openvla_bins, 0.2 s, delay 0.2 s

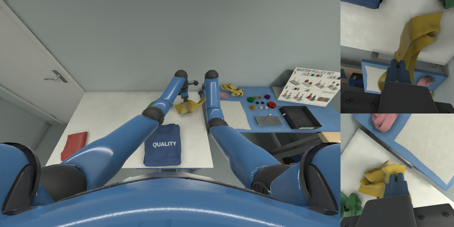R 299 -156 887, 23 30 92, 74 56 -37, 3. L 117 -104 854, 24 52 82, -3 -84 54, 4. Base. Head 0 57. Camera 1757, 0 -54 -84

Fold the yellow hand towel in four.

128 127 124 132 128 133 0 127 127 125 132 128 128 3 128 128 128 128 128
